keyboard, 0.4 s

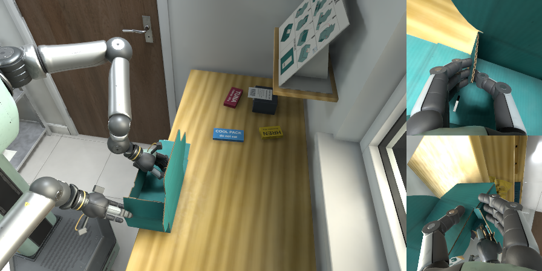R -254 914 435, 67 74 8, -70 59 41, 35, tips 0 -27 144, 23 16 145, 0 26 147, -23 30 146. L -125 969 635, 71 70 -7, 6 -16 -99, 0, tips 0 1 142, 23 -11 145, 0 -14 146, -23 -17 146. Base. Camera 1810, 1 76 65, 100 -1 0

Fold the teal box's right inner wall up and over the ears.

R> d3 r2 s2 x15 index 0 -1 0 middle 0 -1 0 ring 0 -2 0
